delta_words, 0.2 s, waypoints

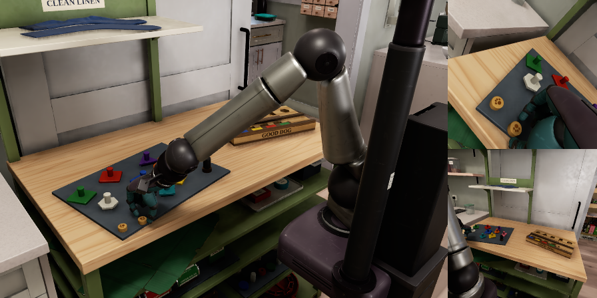R -194 594 792, -4 100 3, -85 -5 52, 17, tips 15 25 124, 15 70 126, 6 43 74, -10 40 66, -22 39 59. Base. Camera 625, 1 45 89, 100 -2 0

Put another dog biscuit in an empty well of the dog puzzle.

R down 7 away 1 close 8t500505500i500493500m500500500l500500499 B500501500
